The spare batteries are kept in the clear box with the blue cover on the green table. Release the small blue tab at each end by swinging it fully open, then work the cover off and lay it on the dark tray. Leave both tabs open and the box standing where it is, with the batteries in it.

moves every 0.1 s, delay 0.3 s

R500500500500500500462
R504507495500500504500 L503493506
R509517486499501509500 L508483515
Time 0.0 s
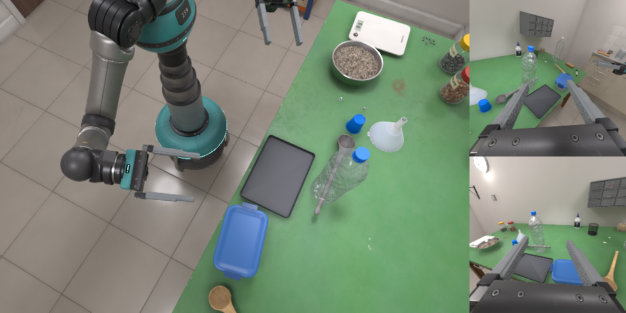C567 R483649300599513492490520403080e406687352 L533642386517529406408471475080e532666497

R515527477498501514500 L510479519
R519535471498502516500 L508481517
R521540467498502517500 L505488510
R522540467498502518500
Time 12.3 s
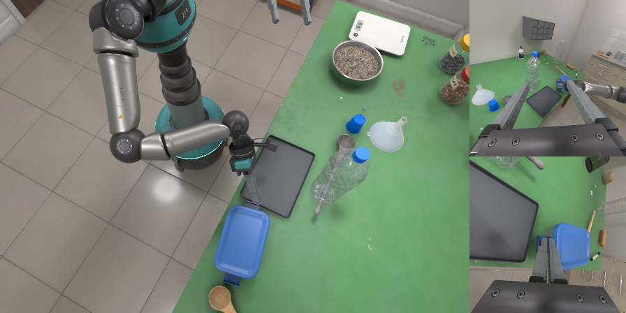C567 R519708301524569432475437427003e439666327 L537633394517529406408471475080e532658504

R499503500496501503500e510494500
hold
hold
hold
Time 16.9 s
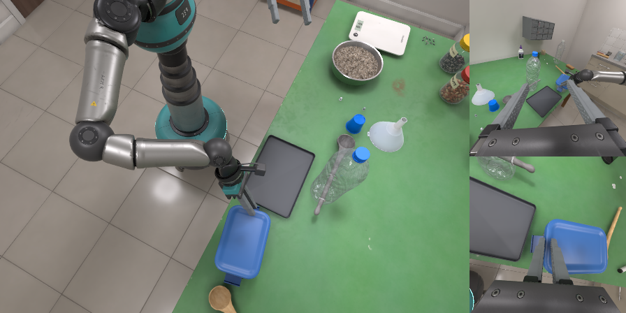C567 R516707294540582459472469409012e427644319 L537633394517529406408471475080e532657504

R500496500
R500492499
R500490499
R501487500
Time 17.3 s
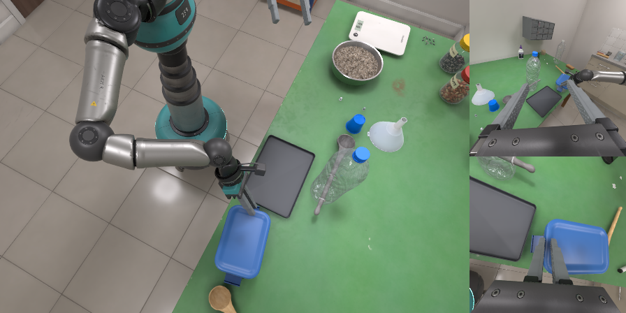C567 R516707294540582460472469409012e427644319 L537633394517529406408471475080e532657504

R501487500
R500491500
hold
hold
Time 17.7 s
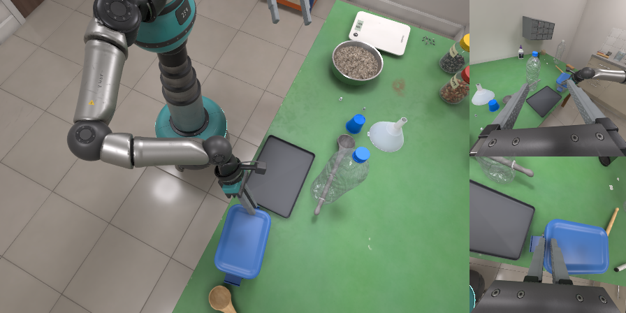C567 R516703294540582460472469409012e426643319 L537633394517529406408471475080e532657504

hold
R505499508500501500500
R511498518501502500500
R516497526501502500500
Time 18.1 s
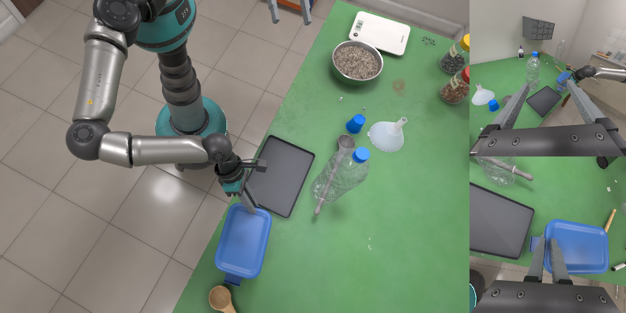C567 R516701294540582460472469409012e426642319 L537633394517529406408471475080e532657504

R519497531500502500500e523504500
R522498536500503500500
R524498539501503500500
R525499541501502500500
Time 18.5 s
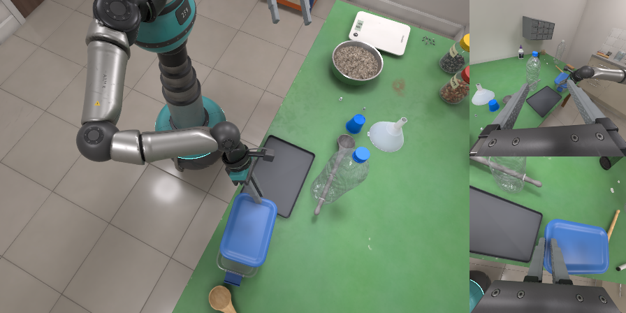C567 R521700301539583460470470409012e431644319 L537633394517529406408471475080e532657504

R525499541501502499500
R525501541501503499500
R524504540501503500500
R523512538501503500500
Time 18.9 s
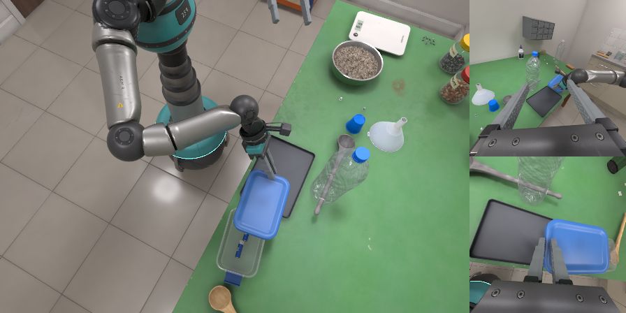C567 R532699320538583459466471410012e445647321 L537633394517529406408471475080e532657504

R520520534501503500500
R515526526501502499500e523513516
R511527518501502499500
R507523512501502500500
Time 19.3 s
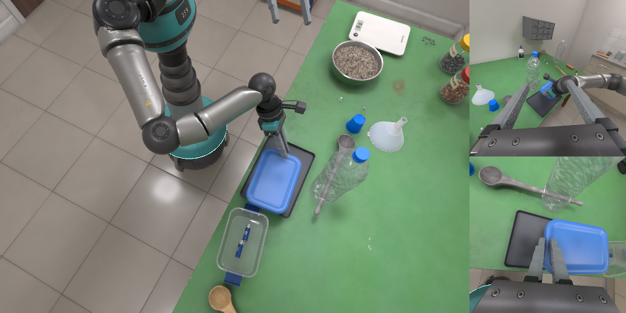C567 R543703337536584459461473412012e461653327 L537633394517529406408471475080e532657504

R505518509501502500500
R503510505
hold
hold
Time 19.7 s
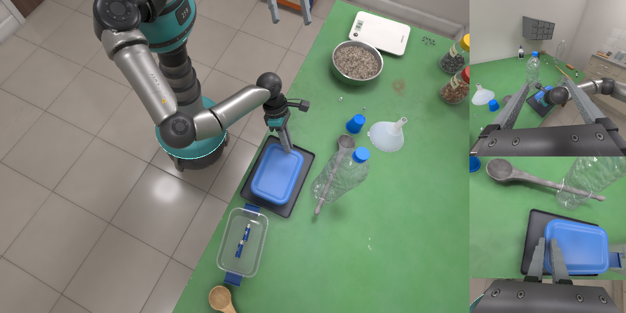C567 R547714345535584459458474413012e469658334 L537633394517529406408471475080e532658504

R502505499
R504510499500501500500
R505513499500502500500
R504512499
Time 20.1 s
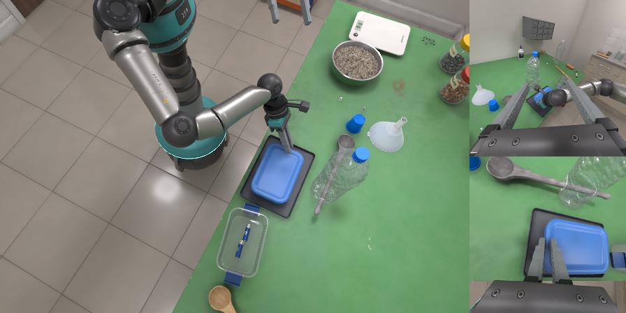C567 R548716345535584459457475413012e470660335 L537633394517529406408471475080e532658504

R502510499500501500500
R500507500
R500504501
hold
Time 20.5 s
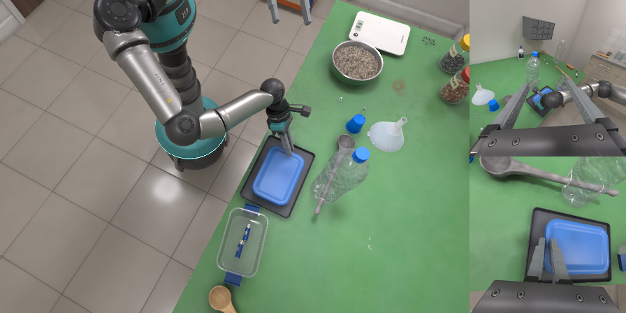C567 R550721345534584458456475414012e471662337 L537633394517529406408471475080e532658504

hold
R500501501500500500514
R500500500
R499497500
R499490500
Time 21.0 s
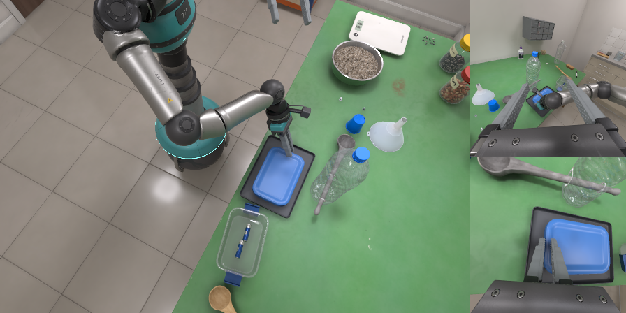C567 R550722345534584458455475414012e471663338 L537633394517529406408471475080e532658504

R499481502
R497473503
R495468505
R494467507
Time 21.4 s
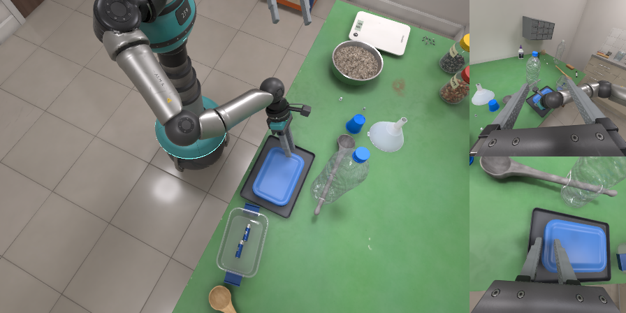C567 R549719345534584458455475414026e471662337 L537633394517529406408471475080e532658504

R495473506
R497481504
R499490502
hold
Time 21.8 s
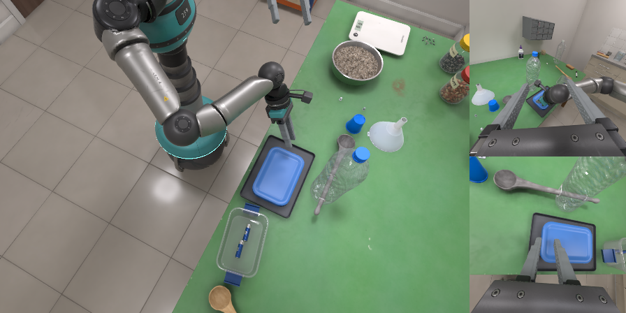C567 R547705348534584458455475414026e472657335 L537633394517529406408471475080e532658504

hold
hold
hold
hold
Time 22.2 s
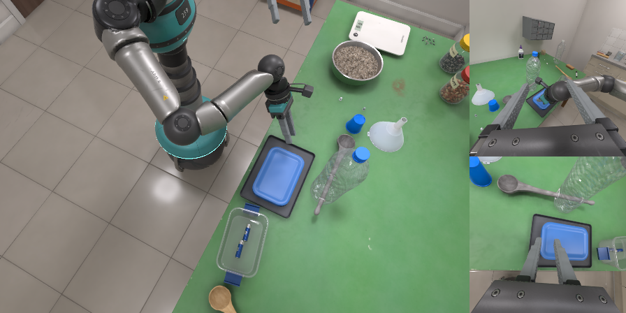C567 R547702348534584458455475414026e472655334 L537633394517529406408471475080e532658504

hold
hold
hold
hold
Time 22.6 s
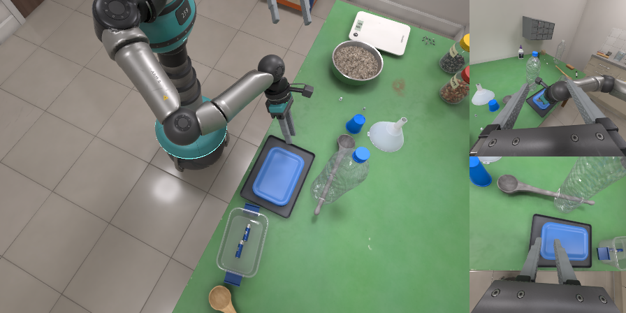C567 R547702348534584458455475414026e472655334 L537633394517529406408471475080e532658504

hold
hold
hold
hold
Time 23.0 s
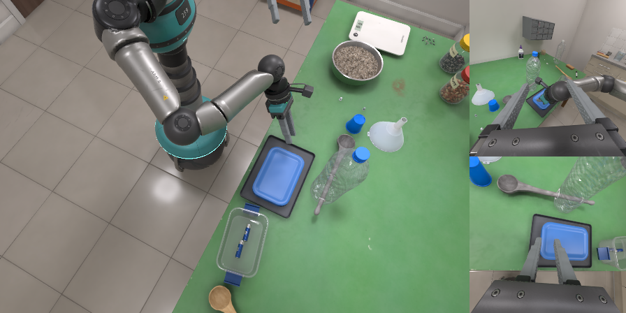C567 R547702348534584458455475414026e472655334 L537633394517529406408471475080e532658504

done
